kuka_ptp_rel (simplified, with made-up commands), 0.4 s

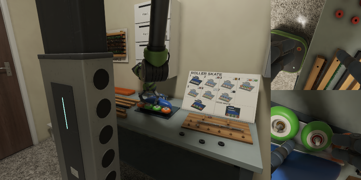R joints -44 7 83 -37 -101 -76, 414 18 80, -2 2 -100, -44 90 3, 54, tips 0 -42 146, 12 30 131, -12 30 131. L joints 75 -16 121 35 -84 121, 220 501 164, 0 0 -100, 97 23 0, 65, tips 0 42 146, 12 -40 147, -12 -41 146. Torso joints 709. Base. Camera -413 -450 426, 79 55 -26, 57 -82 -3

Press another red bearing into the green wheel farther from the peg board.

R: PTP_REL {A1 -0.23, A2 0.06, A3 0.45, A4 -0.46, A5 -0.62, A6 -0.22}
R: GRIP(35.7)
R: SET_thumb({thumb_x 0.0, thumb_y 10.1, thumb_z -4.5})
R: SET_index({index_x 0.0, index_y -7.7, index_z -1.2})
R: SET_middle({middle_x 0.0, middle_y -7.6, middle_z -1.2})
L: PTP_REL {A1 -0.11, A2 0.06, A3 -0.19, A4 -0.06, A5 0.14, A6 0.03}
L: GRIP(65.3)
